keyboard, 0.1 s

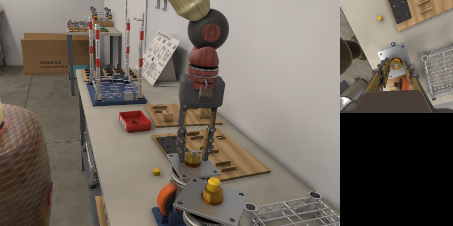R 81 351 637, 0 100 0, 100 0 4, 42. Base. Camera 542, 3 38 93, 100 -7 0

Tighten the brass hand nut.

> s1 q5
